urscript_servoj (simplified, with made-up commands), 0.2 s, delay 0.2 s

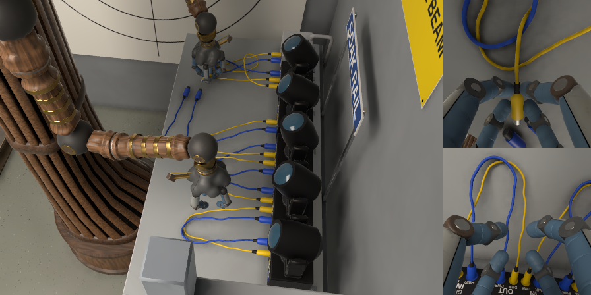R joints 52 0 -43 111 2 -106 -63, 544 -306 159, 8 1 -100, 57 82 6, 43, tips 0 -31 179, 32 0 179, 1 31 179, -31 0 179. L joints 77 60 -133 107 41 -65 -128, 449 336 47, 4 3 -100, 100 -3 4, 21, tips 0 18 178, 18 -1 178, 2 -22 178, -23 1 178. Torso joints 655. Base. Camera 632 -955 1391, -5 57 -82, 99 12 2
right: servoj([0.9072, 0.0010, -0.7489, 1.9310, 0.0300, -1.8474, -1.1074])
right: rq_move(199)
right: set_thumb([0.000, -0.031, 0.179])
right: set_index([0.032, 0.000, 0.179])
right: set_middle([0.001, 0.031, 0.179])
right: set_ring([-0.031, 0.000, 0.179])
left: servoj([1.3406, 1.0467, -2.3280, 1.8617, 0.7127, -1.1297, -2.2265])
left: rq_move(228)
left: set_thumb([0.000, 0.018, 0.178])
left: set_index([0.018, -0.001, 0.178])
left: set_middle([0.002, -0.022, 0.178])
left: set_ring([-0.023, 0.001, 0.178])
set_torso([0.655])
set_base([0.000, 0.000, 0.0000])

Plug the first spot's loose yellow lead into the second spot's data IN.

right: servoj([0.9074, 0.0007, -0.7487, 1.9275, 0.0300, -1.8441, -1.1079])
right: set_thumb([0.000, -0.031, 0.178])
right: set_index([0.032, 0.000, 0.178])
right: set_middle([0.000, 0.031, 0.179])
left: servoj([1.3136, 0.9240, -2.0999, 1.8770, 0.7832, -1.3820, -1.8413])
left: rq_move(247)
left: set_thumb([0.000, 0.011, 0.174])
left: set_index([0.005, 0.002, 0.172])
left: set_middle([-0.002, -0.011, 0.172])
left: set_ring([-0.011, -0.002, 0.172])
set_torso([0.656])
set_base([0.000, 0.000, 0.0001])
